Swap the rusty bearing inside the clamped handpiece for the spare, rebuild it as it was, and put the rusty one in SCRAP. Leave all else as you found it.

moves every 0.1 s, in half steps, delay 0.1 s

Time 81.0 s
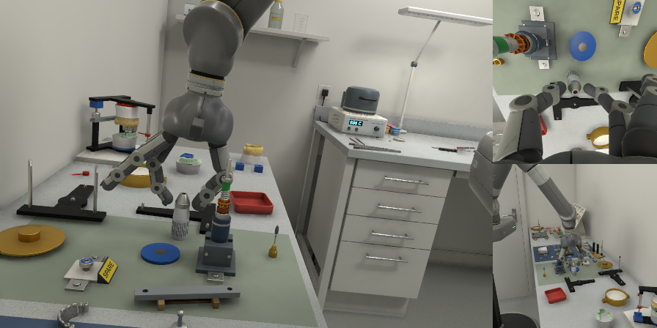C514 R483559413491600500400491498031t500472676i530620661m500526678r470618662e553415403

R504438493500538500500r500503497
R508442489498560499500
R512452486498578499500i500501499r500501499
R515460485501586498500
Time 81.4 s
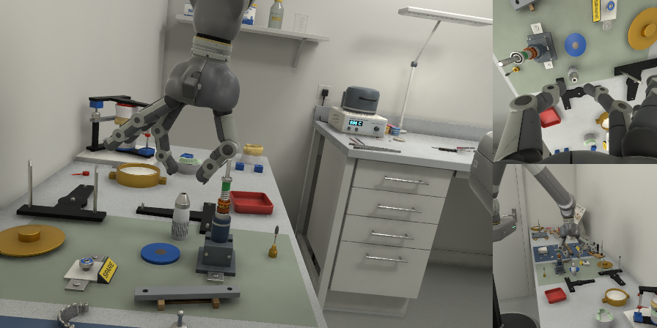C514 R484545412491600502403491524031t500472676i530624657m500526678r470624657e558407395

R514466483501588498500i500501500
R515470481498590499500
R517472482498590499500e508484461
R519476481500588500500e508486465
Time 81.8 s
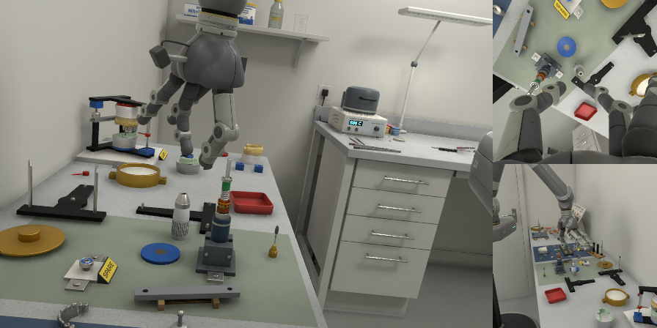C514 R487538408494600507440491579031t500472676i530626656m500526678r470625657e559401382

R520478479501588498500
R521478478500588500500
R521480478500588500500
R524482477498590499500
